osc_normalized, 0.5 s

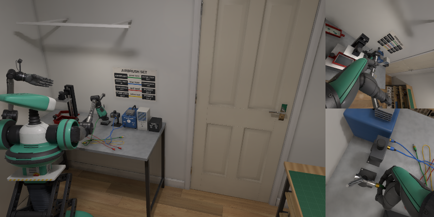R 722 -238 97, 46 38 -80, -30 -78 -54, 1, tips 16 35 106, 18 56 108, 6 45 63, -10 43 56, -22 41 51. L 401 32 549, -24 -96 -15, -89 16 43, 96, tips 15 12 123, 21 -106 124, 4 -106 125, -13 -107 122, -28 -104 102. Base. Camera -1250 -783 1097, 91 -1 -42, -1 -100 0

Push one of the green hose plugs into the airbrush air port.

[0.055, -0.014, 0.000, 0.000, 0.000, 0.000, 1.00, 0.000, 0.000, 0.000, 0.000, 0.000, 0.000, 0.000, 0.000, 0.000, 0.000, 0.000, 0.000, 0.000, 0.000, 0.000, 0.000, 0.000, 0.000, 0.000, 0.000, 0.000, -1.00, 0.000, 0.000, 0.000, 0.000, 0.000, 0.000, 0.000, 0.000, 0.000, 0.000, 0.000, 0.000, 0.000, 0.000, 0.000, 0.000, 0.000, 0.000]
